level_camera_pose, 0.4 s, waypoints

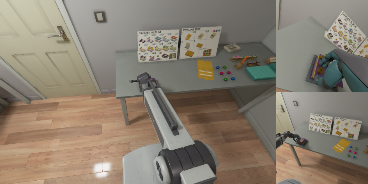R 35 805 636, 1 100 -1, 11 1 99, 35, tips 15 22 122, 24 72 123, 6 72 123, -9 32 79, -18 32 71. Base. Camera 864, 0 82 57, 100 0 0
R509701409501600499511501599035t500500500i500500500m500500500r500500500l500500500 B500500500

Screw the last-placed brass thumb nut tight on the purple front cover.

R509701409501600500440500580034m500499500
